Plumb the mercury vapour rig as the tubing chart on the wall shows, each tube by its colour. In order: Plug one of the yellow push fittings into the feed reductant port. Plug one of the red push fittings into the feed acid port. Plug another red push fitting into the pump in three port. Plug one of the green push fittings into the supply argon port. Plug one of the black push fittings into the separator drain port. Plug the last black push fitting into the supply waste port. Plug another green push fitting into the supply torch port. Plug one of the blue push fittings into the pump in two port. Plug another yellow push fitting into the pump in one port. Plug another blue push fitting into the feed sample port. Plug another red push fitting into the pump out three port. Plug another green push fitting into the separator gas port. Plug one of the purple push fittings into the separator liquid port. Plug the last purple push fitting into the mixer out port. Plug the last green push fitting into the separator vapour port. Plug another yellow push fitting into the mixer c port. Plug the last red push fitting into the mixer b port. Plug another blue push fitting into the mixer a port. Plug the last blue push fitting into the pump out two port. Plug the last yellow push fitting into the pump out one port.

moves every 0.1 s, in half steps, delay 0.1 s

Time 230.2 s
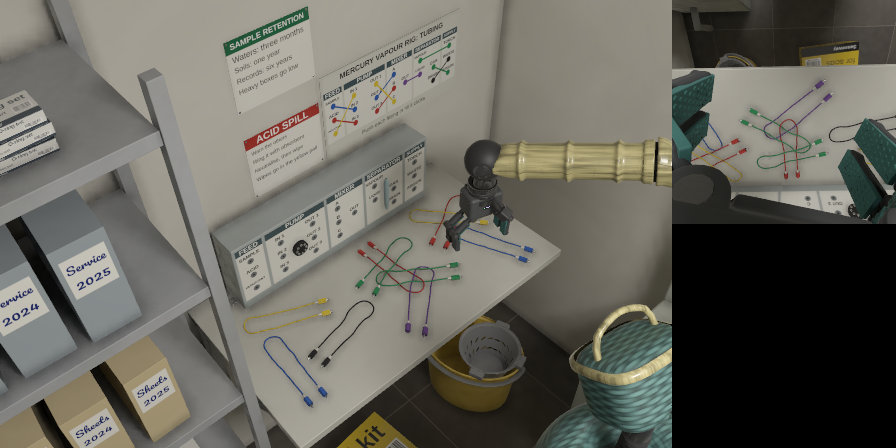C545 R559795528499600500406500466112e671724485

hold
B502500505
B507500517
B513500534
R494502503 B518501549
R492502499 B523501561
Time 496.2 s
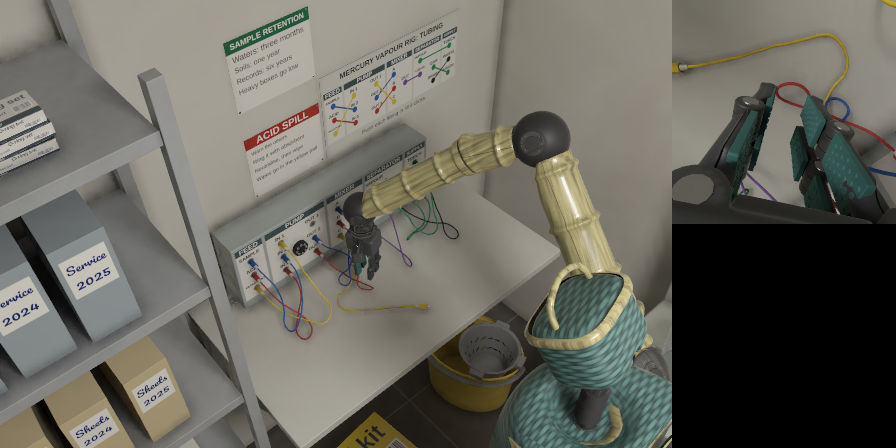C545 R494852558503600505414500552026e586725526

R532526483500540500500e496488482
R531524485498540500500
R533524487498538500500
R533522487500538502500
R535520485500540502500
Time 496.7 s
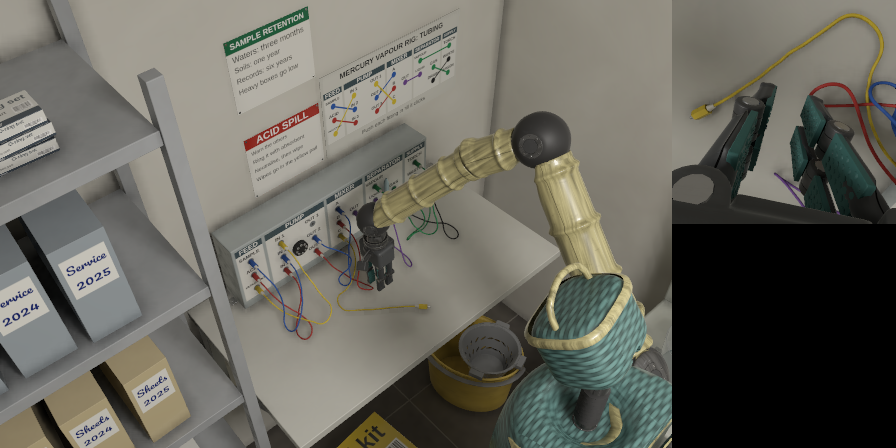C545 R502859554504600503438500579026e585722521

R535518485500538500500e497488484
R535518487500538500500
R537520487498540500500
R535516487500538500500
R537514489500538502500
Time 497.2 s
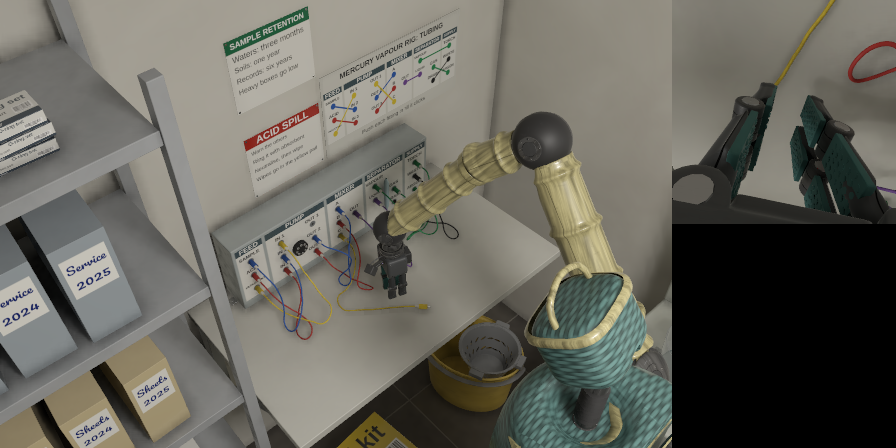C545 R512865550503600501471500596026e584718516

R539514487500538502500
R537514489500536500500
R531514489500532500500e477488466
R523516492500524500500e473494469
R514516495500514500500e476500480
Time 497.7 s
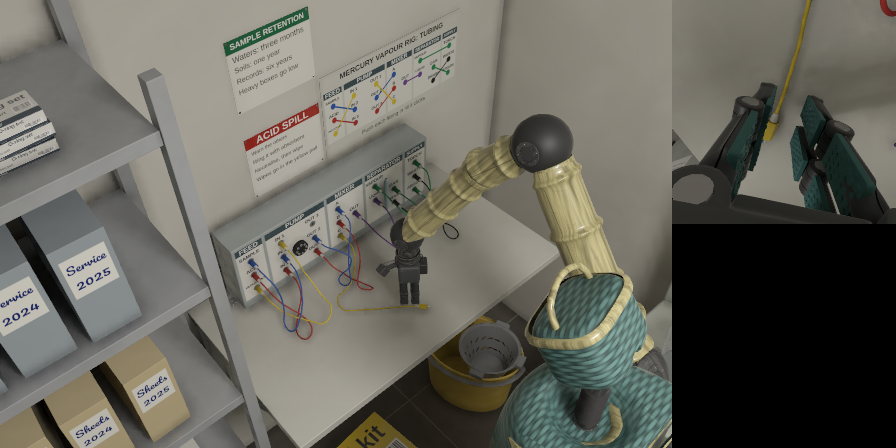C545 R522869547502600500505500600026e581715509

R508512499500506500500e485502491
Re494500497
hold
hold
R498518498e478508496
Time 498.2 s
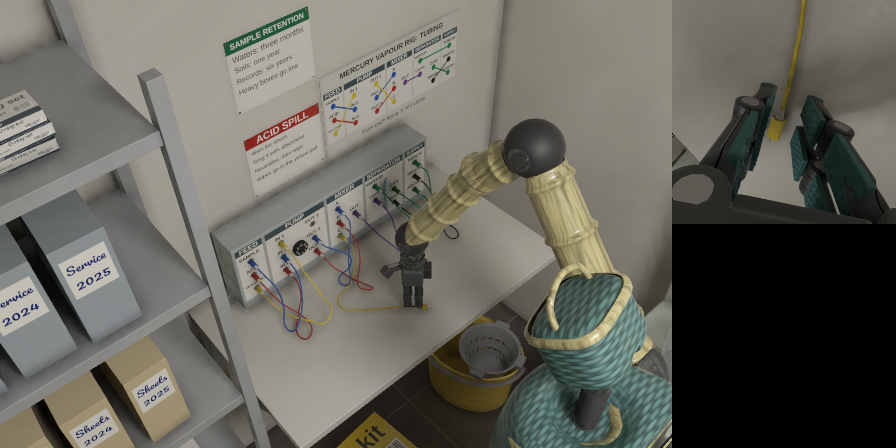C545 R524871547502600500511500599026e577715506

R496534498e462516495
R496538498e466520501
R500528498
R502514498
hold
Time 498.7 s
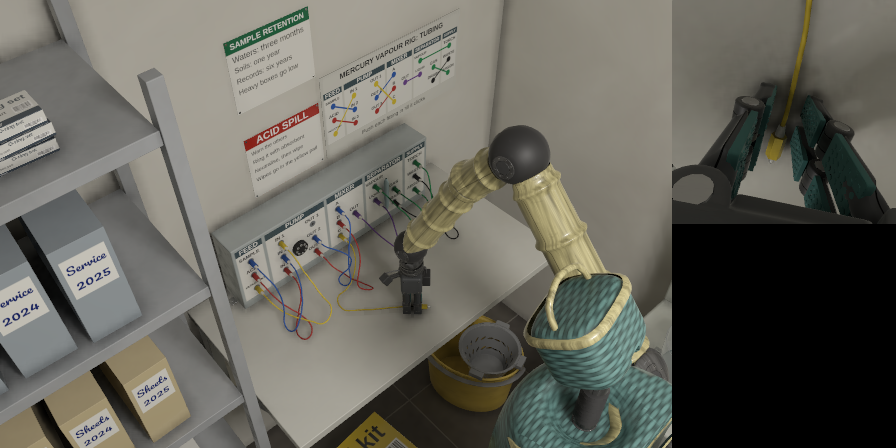C545 R523879546502600500511500599026e571718506

R500502500
R500502500500498500474
hold
hold
hold
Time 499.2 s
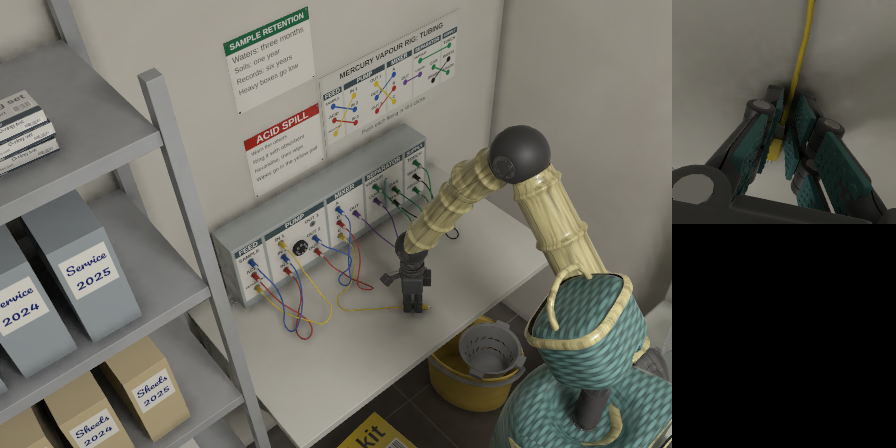C545 R523879546501600500510500599013e571718507

hold
hold
R498476500
R494450501500496500500
R486432503500484500500
R475428506500474498500e537474491
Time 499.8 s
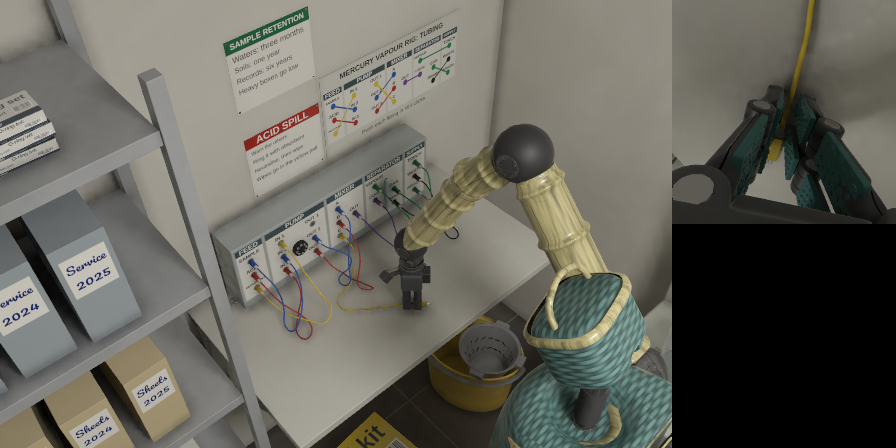C545 R523874546501600500509500600013e573716504

R467438509500468498500e534484501
R463452509498464500500e525494508
R465458509498462500500e523498512
R465460509500462500500e521498516
R465464509500462500500
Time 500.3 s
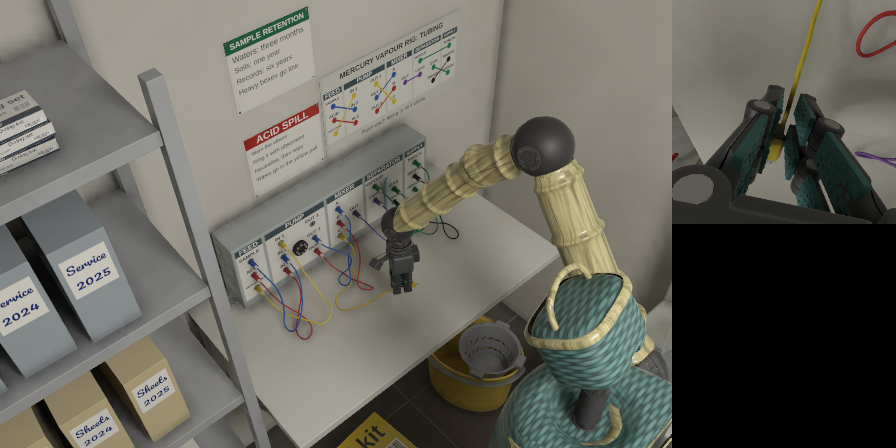C545 R515858548502600500479500598013e581712504

R467468509500462500500
R467472509500462502500
R469476509500464500500
R469478509500462500500
R469484509500462500500e511516531
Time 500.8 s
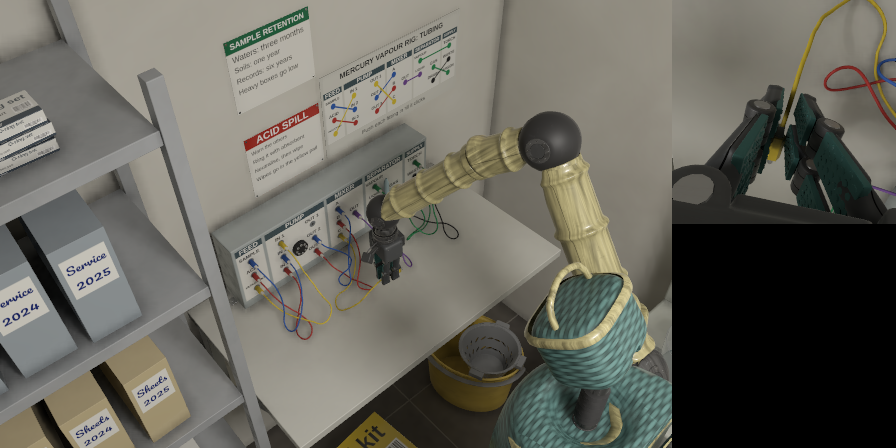C545 R506850551502600501447500584013e585713509

R469488509500464500500
R471490513500464502500
R471492511500462502500
R471494511500462500500
R473494514500462500500
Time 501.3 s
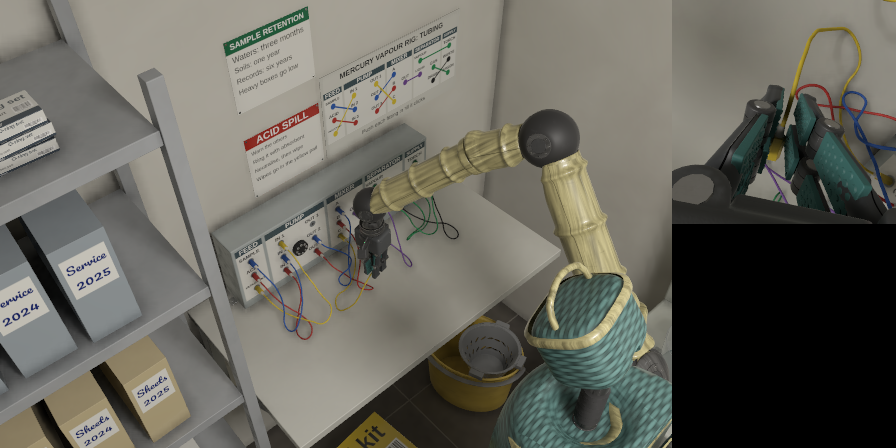C545 R499847554501600502423500564013e587717516

R473494514500464500500e503524530
R473494514500464500500
R471492513500462502500
R473492514500462500500
R475492516500464500500
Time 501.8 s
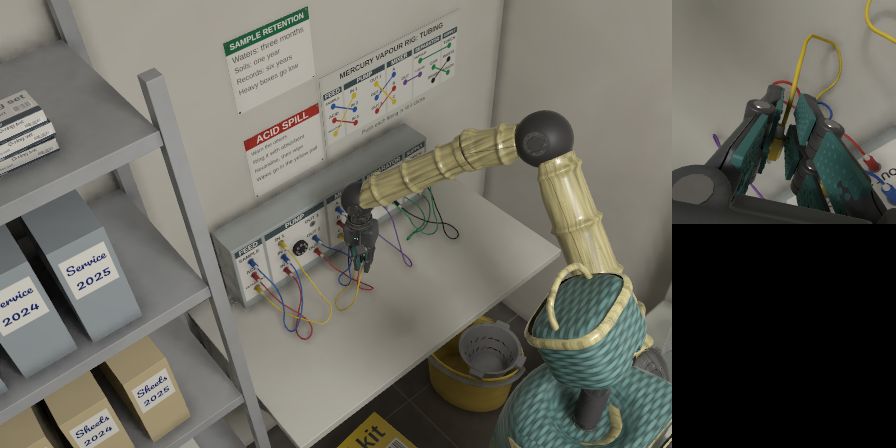C545 R491845558501600502404500529013e587723524

R474492518500464500500
R472492518500462502500e501526530
R472490518500462502500e502526528
R474488518500462500500e498526526
R474486518502464500500e496524522
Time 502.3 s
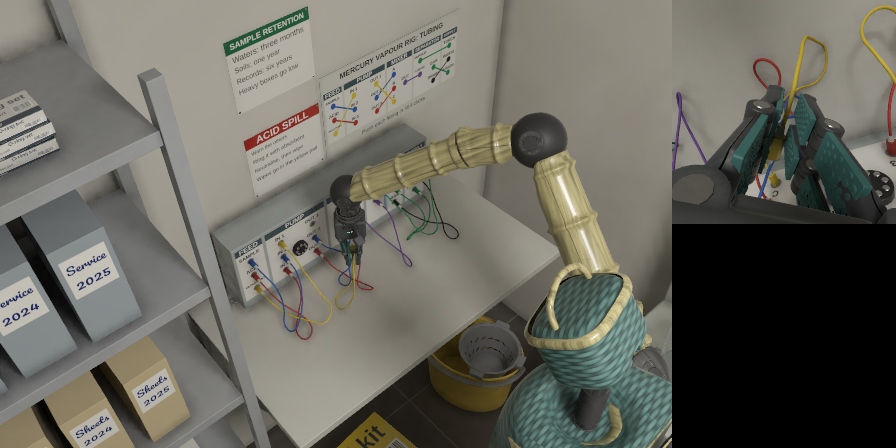C545 R484842563500600502400500495013e586730531

R472486520502464502500
R472486522500462502500
R472486522500462500500
R472484522500464500500
R470484523500464500500
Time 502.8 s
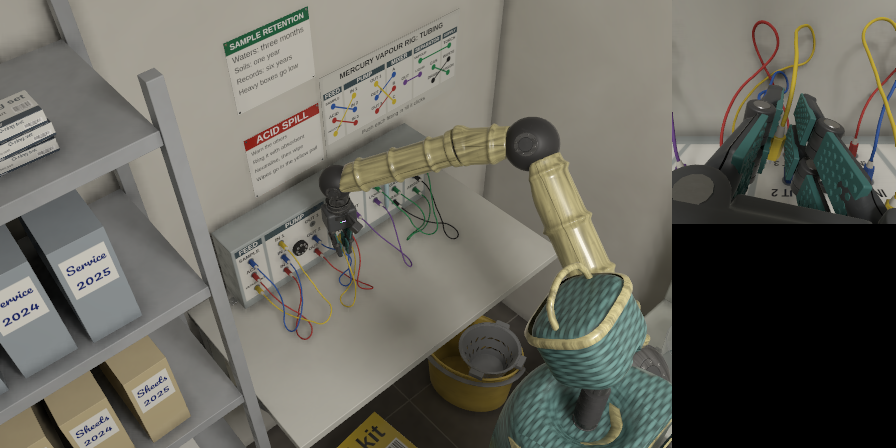C545 R477839569499600502408500461013e585737537

R465490533502468500500
R460500541500474500500e472540518
R465506537500486500500e473538516
R475510528
R489504513502500502500
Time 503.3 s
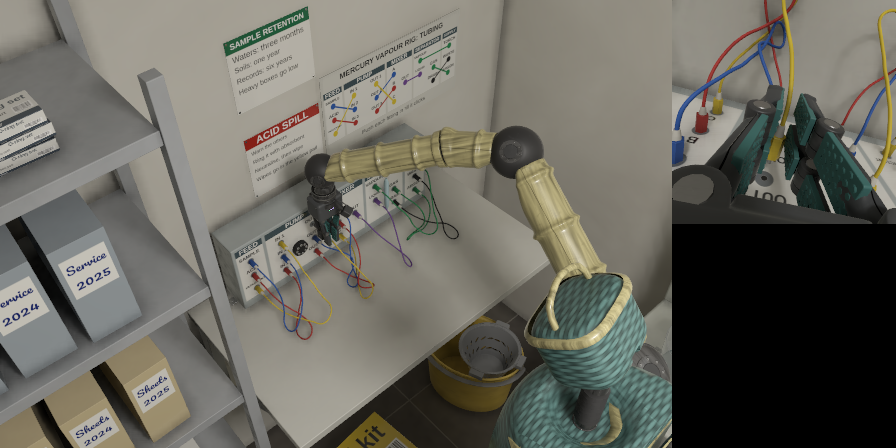C545 R468837578499600501421500439013e578746541

hold
hold
hold
R493500507
R489500513498500498500
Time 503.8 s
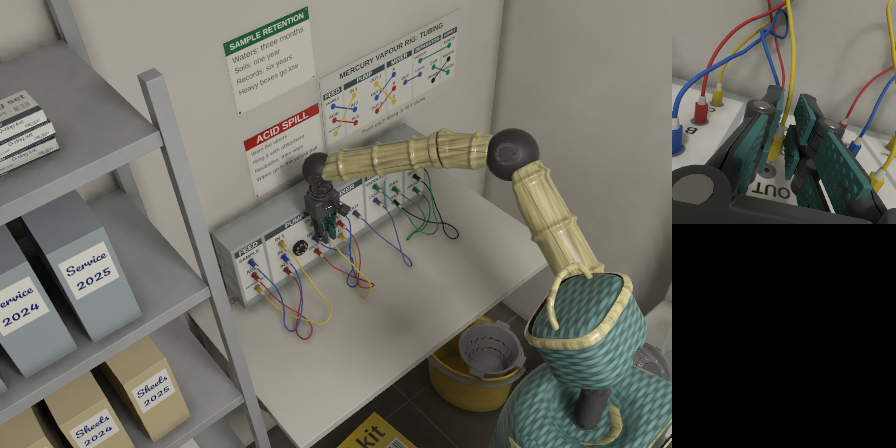C545 R466838580498600502421500439013e577747541

R487500515
R487500515
R489498515
R486498517
hold
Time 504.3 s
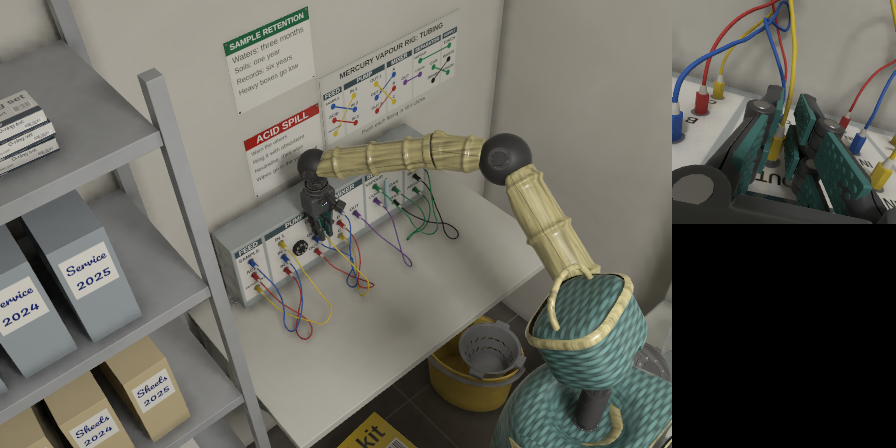C545 R464838583500600500421500439013e573750541

hold
R498500502
R502500496
R504500496
hold
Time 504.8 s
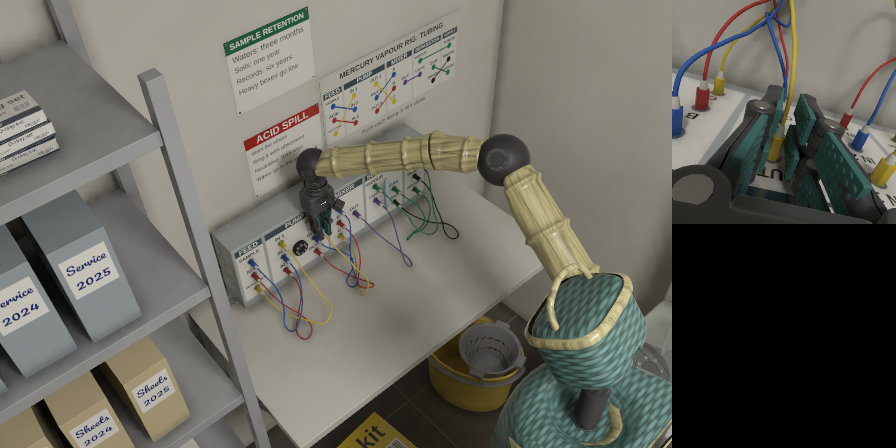C545 R463838584499600501421500439013e573750541

R502498496
hold
R502498496500500500513
hold
hold
hold
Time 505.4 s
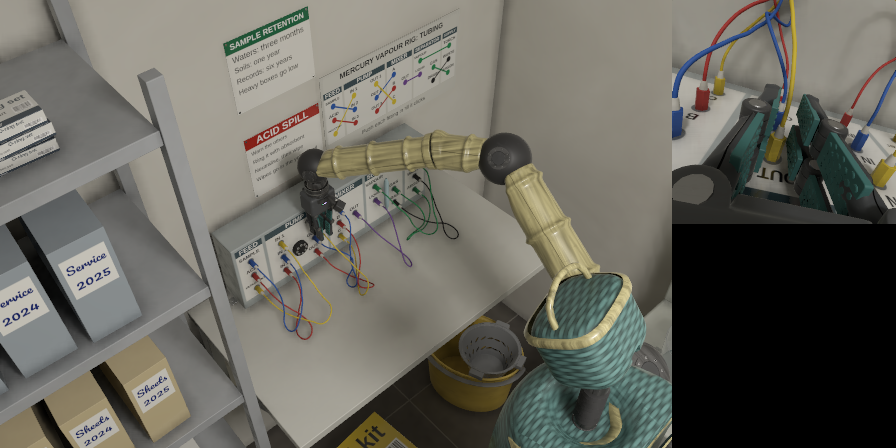C545 R464838583498600502421500439026e573750541

R498500498
hold
hold
hold
R505480494
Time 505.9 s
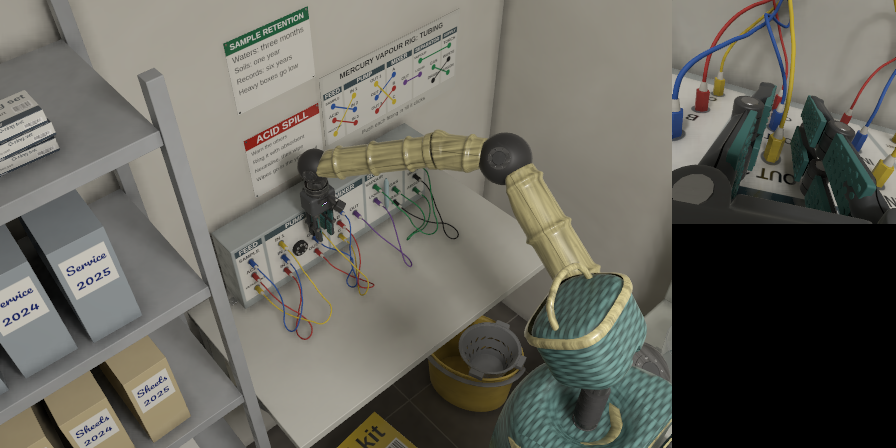C545 R464838583499600502421500439026e573750541

R511458487500500500540e518480496
R520436474500500500540e531466491
R529428462500500498540e540454483
R538428451500500498540
R545434442498500498540
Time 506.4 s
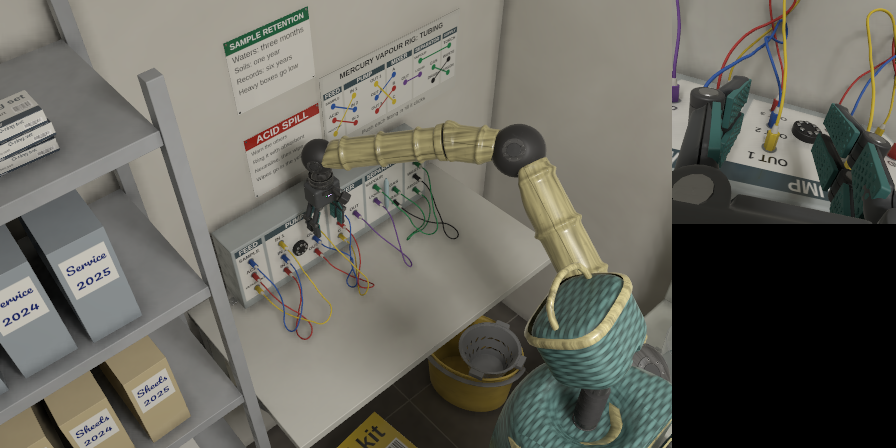C545 R469824577499600502421500439073e579742539

R552444436498500500531
R552452434498500498500e560454481
R549458440496500498500
R541464447
R529474462
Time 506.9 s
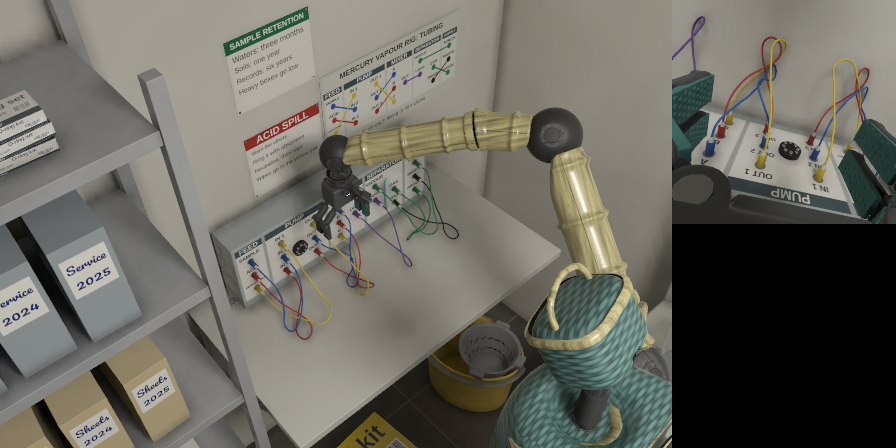C545 R481810561499600501421500439112e595729533

R518482474498500498500
R509492487
hold
hold
hold
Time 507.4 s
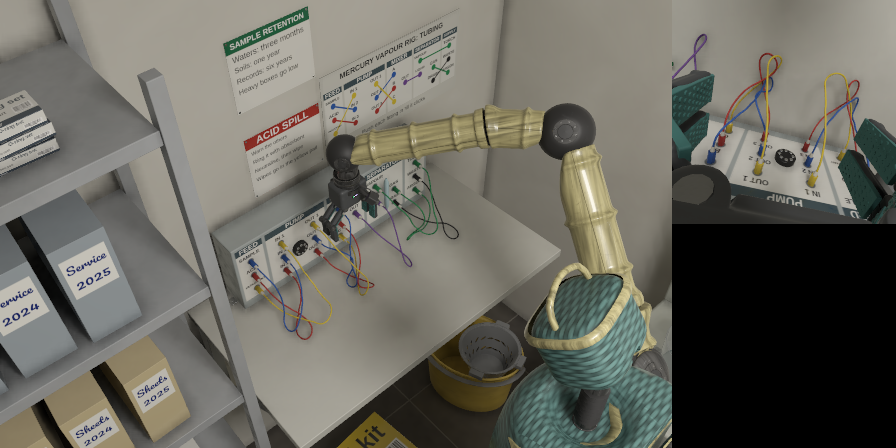C545 R485807556500600500421500439112e600724530

hold
hold
hold
hold
hold
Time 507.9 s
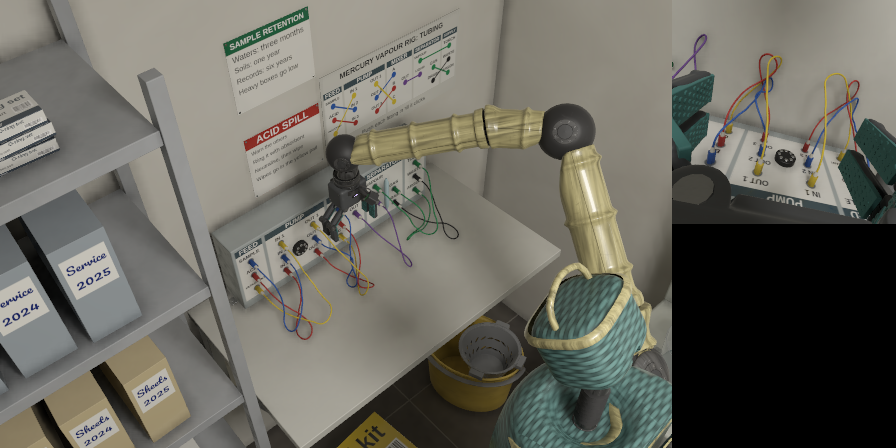C545 R485807556500600500421500439112e600725530

hold
hold
hold
hold
hold
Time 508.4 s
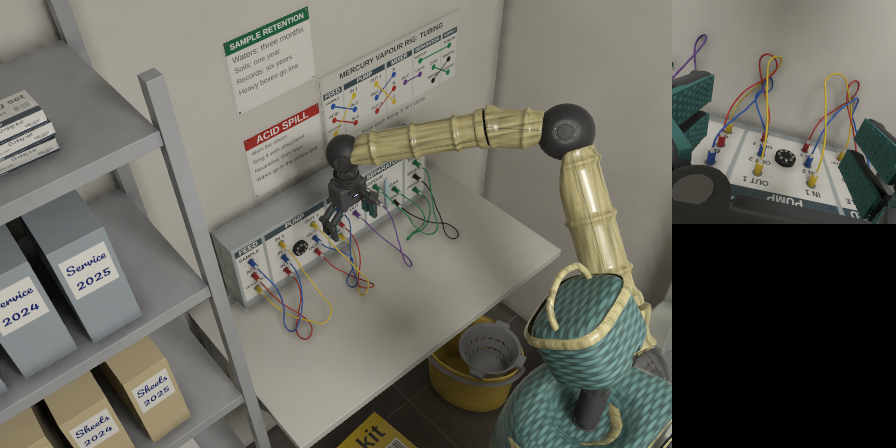C545 R485807556500600500421500439112e600725530

done
